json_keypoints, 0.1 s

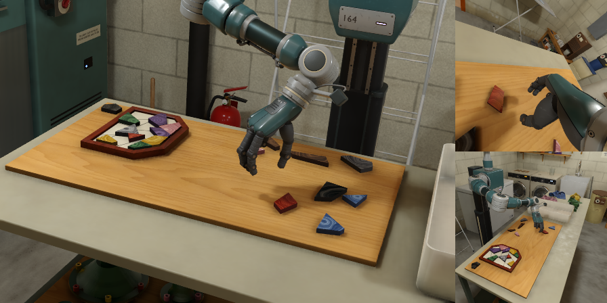R 561 -59 75, 0 -1 -100, 76 -65 1, 53, tips 15 12 124, 23 81 125, 6 81 125, -10 41 66, -21 39 60. Base. Camera 1687 278 656, -85 -32 -43, -38 92 7
{"arm": {"points": [560.5, -57.2, 194.7, 532.7, -34.9, 74.4, 588.4, -82.8, 75.0], "thumb": [15.3, 12.5, 124.2], "index": [23.5, 80.8, 125.1], "middle": [6.1, 81.1, 125.1], "ring": [-9.7, 40.5, 65.8], "little": [-21.4, 39.3, 59.6]}, "base": [0.0, 0.0, 0.000]}

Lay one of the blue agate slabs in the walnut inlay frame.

{"arm": {"points": [591.3, 4.0, 194.1, 563.7, 26.7, 73.8, 620.4, -20.4, 74.5], "thumb": [15.4, 12.1, 124.2], "index": [23.4, 81.4, 124.8], "middle": [6.0, 81.3, 125.1], "ring": [-9.7, 40.5, 65.9], "little": [-21.3, 39.3, 59.7]}, "base": [-0.1, -0.1, 0.000]}
